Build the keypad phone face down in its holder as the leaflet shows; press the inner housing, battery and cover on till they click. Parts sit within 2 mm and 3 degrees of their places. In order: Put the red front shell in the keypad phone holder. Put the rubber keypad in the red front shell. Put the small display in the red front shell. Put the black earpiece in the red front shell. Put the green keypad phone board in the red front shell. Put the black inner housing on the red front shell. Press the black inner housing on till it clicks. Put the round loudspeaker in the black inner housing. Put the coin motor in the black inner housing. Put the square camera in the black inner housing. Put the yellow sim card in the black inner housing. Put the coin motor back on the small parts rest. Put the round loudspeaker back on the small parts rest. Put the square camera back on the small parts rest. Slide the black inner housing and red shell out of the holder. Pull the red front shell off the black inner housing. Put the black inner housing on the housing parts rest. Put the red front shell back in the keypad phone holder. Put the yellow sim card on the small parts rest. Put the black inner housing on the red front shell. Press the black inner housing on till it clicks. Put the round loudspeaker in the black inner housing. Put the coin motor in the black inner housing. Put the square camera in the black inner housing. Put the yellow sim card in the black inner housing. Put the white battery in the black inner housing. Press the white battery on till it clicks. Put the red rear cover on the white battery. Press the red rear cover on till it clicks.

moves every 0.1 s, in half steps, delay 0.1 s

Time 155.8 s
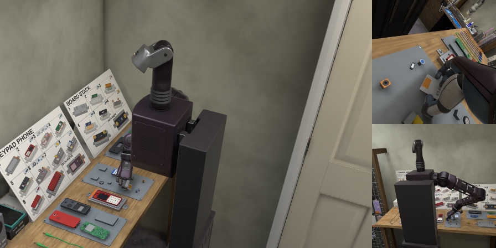C532 R462805602496600501494500400021t514516591i514562592m505537563r492534556l482533550e509722650

Ri500495500
Rt500499500i500499500
Rt500500499i501498498m500500499r500500499l500500499
Rm500500497r500500497l500500498
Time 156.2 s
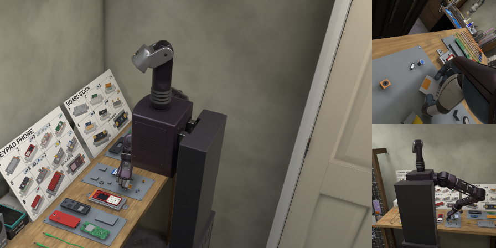C532 R462805602496600501494500400020t514516591i514560592m505537562r492534556l482533550e509722650

Rt500503499i500496499
Rm500500497r499500498l500500498
Rm500500498r499500498
Rt500502499m500500498r500501498
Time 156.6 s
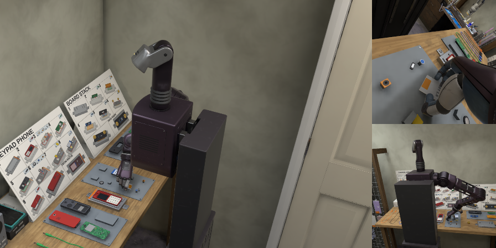C532 R462805603496600501494500400020t514516591i514560592m505537558r491534552l482533547e509722650

hold
R500496497
R500488497
R496476496500502497500
R489466489500506494500
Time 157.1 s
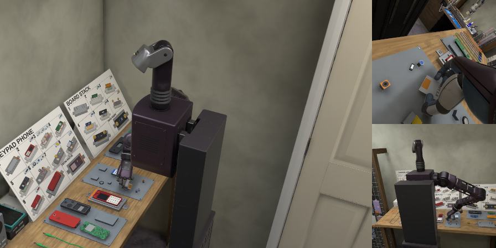C532 R462804602496600501494500400019t514516591i514560592m505537557r492535551l482533547e509721650

R473464476499512490500
R456472459499516484500
R440482442497520480500
R430492432495522477500
